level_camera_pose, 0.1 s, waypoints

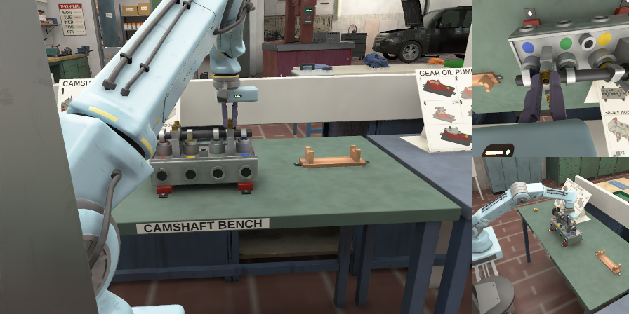R -26 217 869, 0 100 0, -99 0 -15, 12. Base. Camera 395, -1 34 94, 100 2 0
R494554467500600500401500485012 B500500500

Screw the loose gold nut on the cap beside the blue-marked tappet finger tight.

R494554468500600500412500547007
